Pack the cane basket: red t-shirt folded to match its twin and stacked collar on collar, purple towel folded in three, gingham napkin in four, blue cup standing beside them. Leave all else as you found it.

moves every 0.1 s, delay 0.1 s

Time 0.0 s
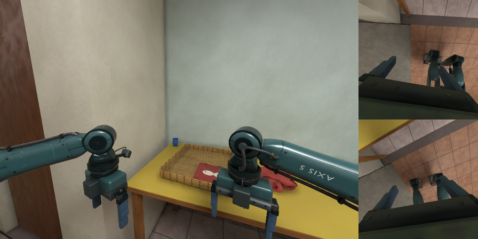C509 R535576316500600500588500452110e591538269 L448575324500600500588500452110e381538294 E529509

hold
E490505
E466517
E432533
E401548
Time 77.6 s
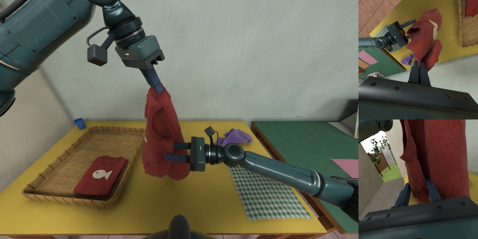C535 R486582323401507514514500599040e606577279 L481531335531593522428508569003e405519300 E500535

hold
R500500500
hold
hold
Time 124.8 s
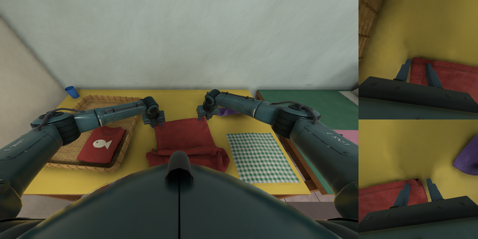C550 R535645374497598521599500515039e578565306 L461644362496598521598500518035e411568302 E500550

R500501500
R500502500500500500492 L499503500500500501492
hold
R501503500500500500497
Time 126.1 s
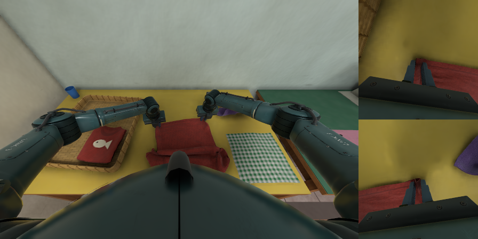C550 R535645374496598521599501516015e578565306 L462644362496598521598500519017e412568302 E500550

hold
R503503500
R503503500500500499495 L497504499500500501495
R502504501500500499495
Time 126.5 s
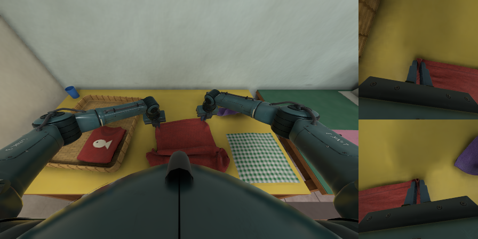C550 R535645374496598520599500516006e577565306 L462644362497598521598499518005e412568302 E500550

hold
R502503500
hold
hold
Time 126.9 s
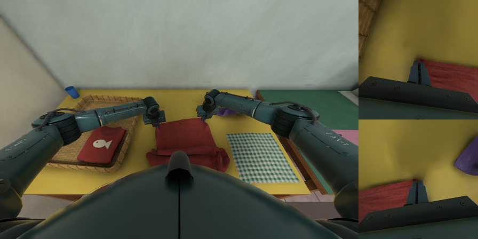C550 R535645374496598521599500516003e577565306 L462644362497598521598499518004e412568302 E500550

R502504500
hold
hold
R502503500
hold
R502504500
hold
hold
hold
R502503500
hold
hold
R502504500
hold
hold
hold
R502503500
hold
R502504500
hold
hold
R502503500
hold
R502504500
hold
hold
hold
R502503500
hold
R502504500
hold
hold
R502503500
hold
R502504500
hold
hold
hold
R502503500
hold
hold
R502504500
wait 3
R502503500
hold
hold
R502504500
hold
hold
R501492495500501500500 L497493496499500501500
R500480490 L498482493499501501500
R499471489500502499500 L500473492499502501500
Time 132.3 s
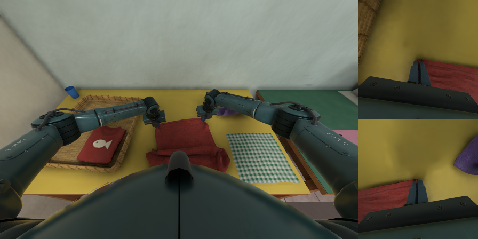C550 R535643372496598521599501515003e581563305 L461642361496598520598500518004e410567301 E500550

R499471487 L500472491499502501500
R499472483499502501500 L500473487499502499500
R500474478499502503500 L499474483499503498500
R500473475499502503500 L499474481500503497500
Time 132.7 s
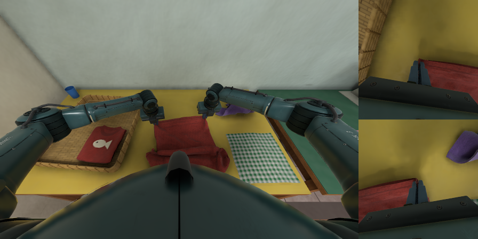C550 R534632367497598520599501513003e587560304 L462632357497598520599500515004e406563301 E500550

R500473474499501503500e523487491 L499474481500503497500e481487494
R500474475499501504500e521487491 L499475481499504497500
R501475475499502504500 L499475481499504497500
R500475475499502503500 L499474481499503497500
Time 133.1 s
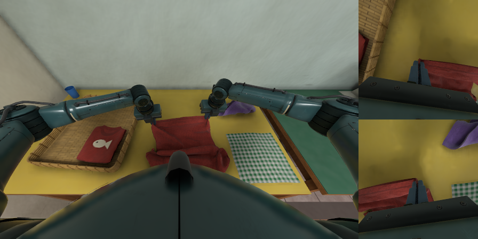C550 R534619355492598520599507510003e599554299 L462619348503598520599495510004e396557298 E500550

R500474474498501503500 L499475481499503497500
R500474475498501503500 L499474482499503496500
R500474475499502504500 L499474481499504496500
R500474475499502504500 L499474481500504497500
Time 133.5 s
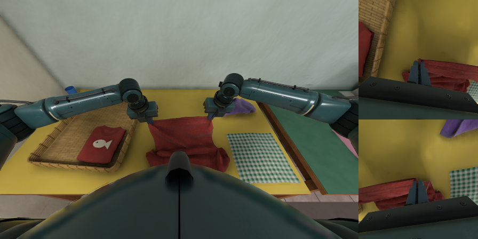C550 R534608345487597518599511508003e606550294 L462608340510598518599489505004e390554294 E500550

R501474475499502503500 L499475481500503497500
R500475475499502503500 L499475481499503497500
R500475475499501503500 L499474481499503497500
R500474475498501503500e511486491 L499474481499504497500
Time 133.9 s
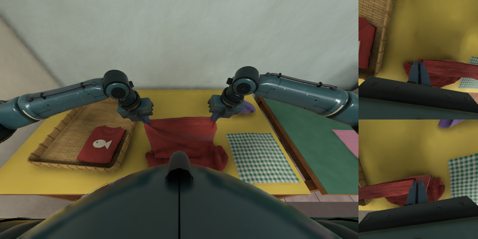C550 R534598335483597518599516505003e610547291 L461598333515597518599485501004e386551291 E500550

R500474475498502503500 L499474481499504497500
R500474477499501504500 L499474481499502496500
R500474479499500504500 L499474481499501496500
R500473481499499504500 L499474481499501497500e490487492
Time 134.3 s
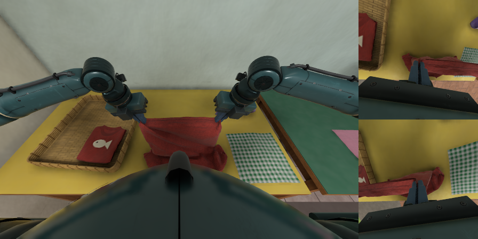C550 R534585324478596517597522503003e616541285 L461585324522596516598479497004e381546287 E500550

R500473481499499504500 L499474481499501497500
R500473481499499503500 L499473481499500496500
R500474480499499503500 L499473480499501496500
R500474480499499504500 L499474480499501496500
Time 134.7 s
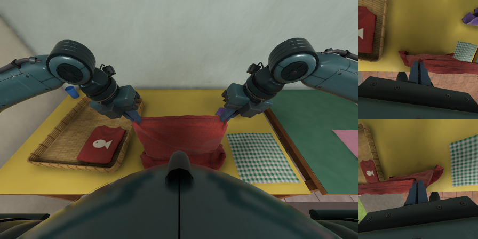C550 R534573315472595516596527504003e618537282 L461574315527595515596473496004e378540284 E500550

R501473481499500504500 L500474481499501497500
R501473481499499504500 L500473481499500497500
R500473481498499504500 L499473481498501496500
R500473481499499504500 L499474481498501496500
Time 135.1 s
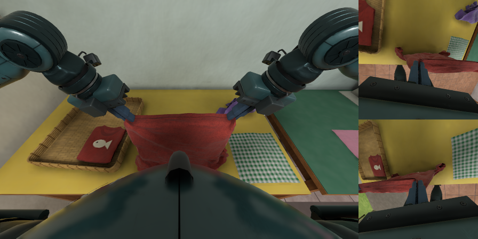C550 R534562307466593514594533505003e621533278 L461562307532594514595468496004e375536281 E500550

R500473481499500503500 L499474481499501497500
R500475481498499504500 L500475482499500496500
R500475482498499505500 L500475483498500496500
R500476483498499505500 L500476483498501496500
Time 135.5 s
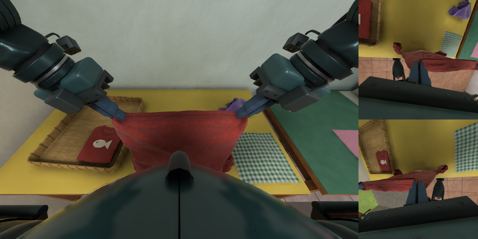C550 R534551299461591512592539505003e623530275 L461551299538592512592462495004e374532278 E500550

R500476483498500504500 L500476483498501495500
R500475483498500504500 L499476483498501495500
R500475482498499505500e502491492 L499475483498500495500
R500476482498499505500e503491491 L499476483498500496500e497489493
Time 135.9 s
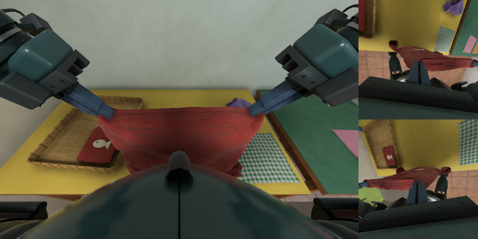C550 R534540291455589510589545504003e624526272 L461540291545589509589456495004e373529276 E500550

R501478484498499504500 L500478484498501496500
R500485490 L500486490
R500495497499500501500 L500495497499500499500
R500500500
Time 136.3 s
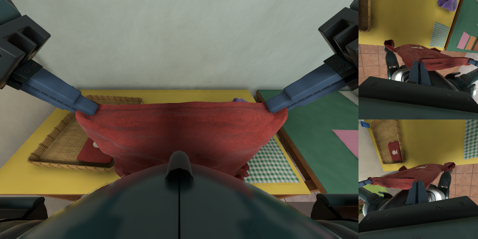C550 R534532286450587508587549504003e624524271 L461533286549587507587451496004e372526275 E500550

hold
hold
hold
hold
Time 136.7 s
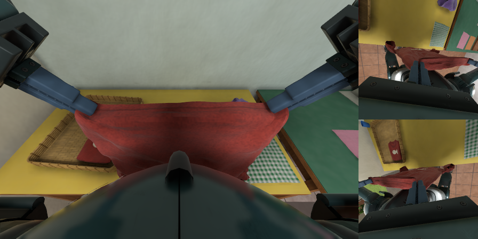C550 R534532286450586507587550504003e624524270 L461532286549587507587451496004e372526275 E500550

hold
hold
hold
hold
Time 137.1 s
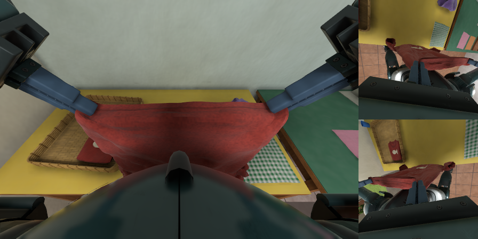C550 R534532286450586507587550504003e624524270 L461533286549587507587451496004e372526275 E500550

hold
hold
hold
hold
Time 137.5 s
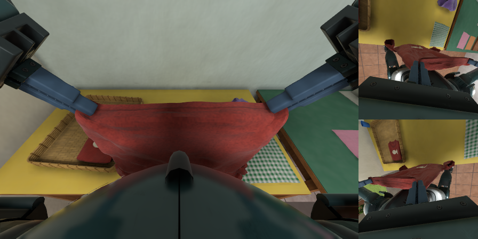C550 R534532286450586507587550504003e624524270 L461533286549587507587451496004e372526275 E500550

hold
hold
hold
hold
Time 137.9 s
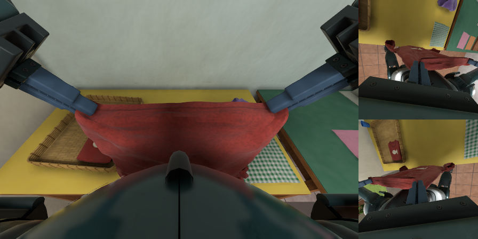C550 R534532286450586507587550504003e624524270 L461533286549587507587451496004e372526275 E500550

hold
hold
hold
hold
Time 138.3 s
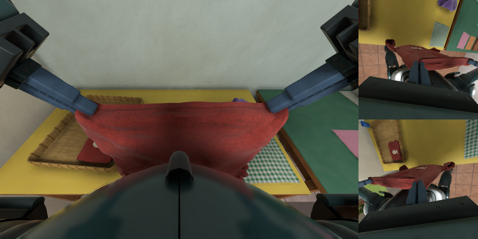C550 R534532286450586507587550504003e624524270 L461533286549587507587451496004e372526275 E500550

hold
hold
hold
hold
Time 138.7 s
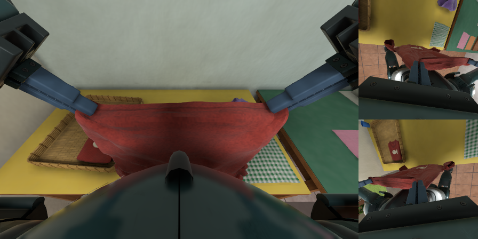C550 R534532286450586507587550504003e624524270 L461533286549587507587451496004e372526275 E500550

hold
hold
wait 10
R500502501 L500501501
R500510507500500499500 L500510506
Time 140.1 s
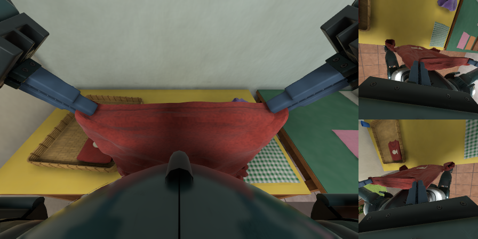C550 R534532286450586507587550504003e624524270 L461533286549587507587451496004e372526275 E500550

R500520514501500498500 L501519513500500501500
R500525517501500498500 L501524516500500502500
R500525517500500498500 L502524517
R500524518501500497500 L501524519501500502500
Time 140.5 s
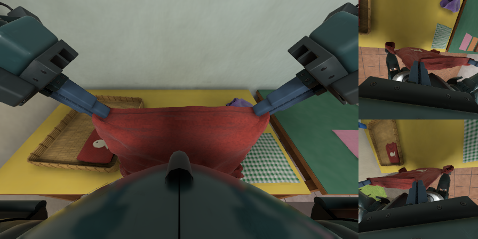C550 R534541292452587508588548504003e624527271 L462541292547588507588453496004e372529275 E500550

R500523521502500496500 L500524521502500503500
R500524523501501496500 L500523522502500504500
R500524523501501496500 L500523522502499504500
R501523523502501496500 L500523522502499504500
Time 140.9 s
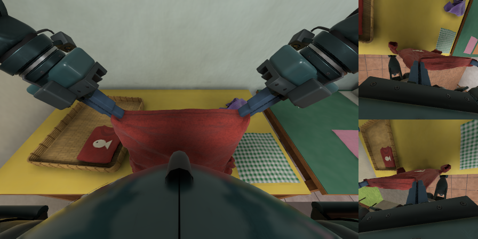C550 R533553302458590509591542504003e623532275 L462552302542590509591458495004e373534278 E500550

R501523522502500496500 L500523522502500504500
R500524523502500497500 L501523523502500503500
R500523523502501497500 L501523523501499503500
R500523523502501496500 L500523522502499504500
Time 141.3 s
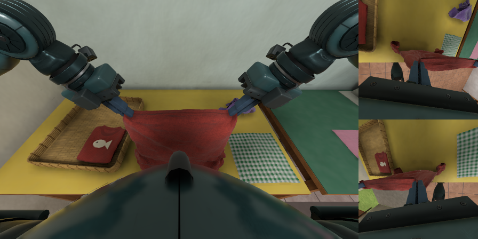C550 R533562310461592512592538505003e621535277 L462561310538592511592462495004e375538280 E500550

R501523522501501496500e494505509 L500523522502500504500
R500523521501501497500e494504508 L500522522502500503500
R500521521502501497500 L500521521501499502500
R500521521502500497500 L500521520501499502500
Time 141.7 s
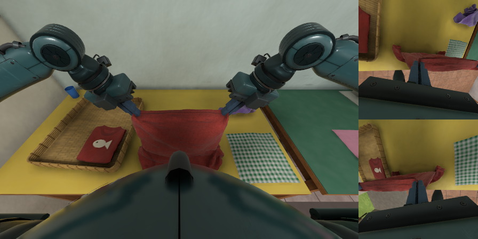C550 R533573321467593514594533505003e618538282 L462573321533594513594467495004e378543285 E500550

R501521520 L500521520502500502500
R501522520501500498500 L501521520502500502500
R500521520502501497500 L501521520501499503500e506505507
R500521520 L500522520501499503500e508504508
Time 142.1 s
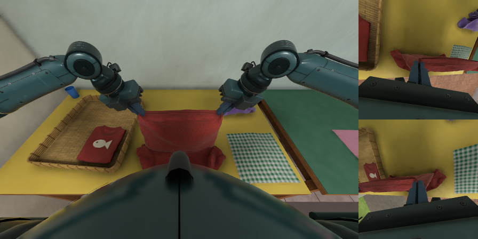C550 R534582330471594516596529505003e615542286 L462582330529594515596471495004e381546287 E500550

R500521521501501498500 L500521521502500502500
R501522521501501498500 L500521520502500502500
R500521520502500497500 L500521521502499502500
R500521520502500497500 L500522520501499502500
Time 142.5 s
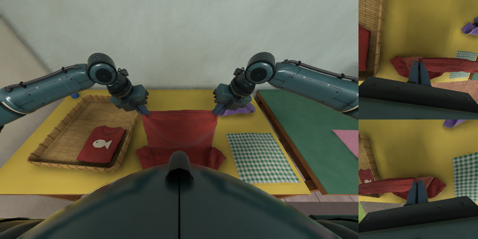C550 R534590337473595517596527504003e613545288 L462590337527595517596474495004e384548289 E500550

R500521520 L500521520501499502500
R500522521501501498500 L500521520502500503500
R501522521502501497500 L501521521502500503500
R501521520 L501521521502499502500
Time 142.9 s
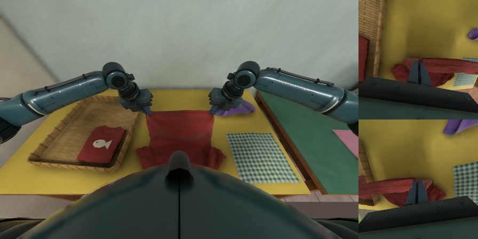C550 R533600346476595519597523505003e608548292 L462600346523596519597477495004e388552293 E500550

R500521520501500498500 L500522520501499502500
R500521520502501497500 L500522519501500502500
R500521519502501497500 L500521520502499503500
R500521519502501498500e488506508 L500520519502499503500
